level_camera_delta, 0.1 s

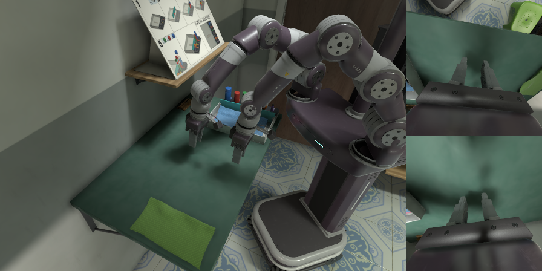R -40 619 719, -14 99 3, -48 -5 -88, 34. L 122 619 629, -10 100 0, -48 -4 -87, 34. Base. Camera 704, -1 64 77, 100 1 0

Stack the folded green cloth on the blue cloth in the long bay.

R500500500 L500500500 B541540501
